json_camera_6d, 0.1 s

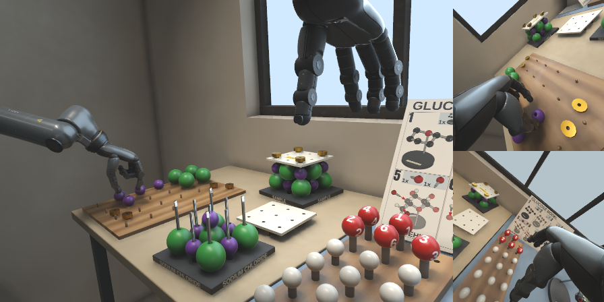R 128 -51 377, 8 98 20, 80 -18 57, 96, tips 17 -13 122, 29 106 123, 6 107 125, -18 107 121. L -278 100 912, 8 98 19, -86 17 -48, 21, tips 17 -20 123, 26 -73 125, 6 -44 75, -13 -40 67. Base. Camera 329, -8 -98 -20
{"right": {"position": [0.128, -0.051, 0.377], "rotation": [-0.595, -0.120, 0.795, 0.800, -0.181, 0.571], "gripper": 0.096, "thumb": [0.017, -0.013, 0.122], "index": [0.029, 0.106, 0.123], "middle": [0.006, 0.107, 0.125], "ring": [-0.018, 0.107, 0.121]}, "left": {"position": [-0.278, 0.100, 0.912], "rotation": [0.506, 0.121, -0.854, -0.859, 0.166, -0.485], "gripper": 0.021, "thumb": [0.017, -0.020, 0.123], "index": [0.026, -0.073, 0.125], "middle": [0.006, -0.044, 0.075], "ring": [-0.013, -0.040, 0.067]}, "base": [0.000, 0.000, 0.000]}

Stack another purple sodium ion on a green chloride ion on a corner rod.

{"right": {"position": [0.129, -0.051, 0.377], "rotation": [-0.594, -0.120, 0.795, 0.801, -0.181, 0.571], "gripper": 0.096, "thumb": [0.017, -0.013, 0.122], "index": [0.029, 0.106, 0.124], "middle": [0.006, 0.107, 0.125], "ring": [-0.018, 0.107, 0.121]}, "left": {"position": [-0.281, 0.109, 0.918], "rotation": [0.509, 0.124, -0.852, -0.857, 0.165, -0.488], "gripper": 0.022, "thumb": [0.017, -0.020, 0.123], "index": [0.026, -0.073, 0.125], "middle": [0.006, -0.043, 0.074], "ring": [-0.013, -0.040, 0.067]}, "base": [0.000, 0.000, 0.000]}
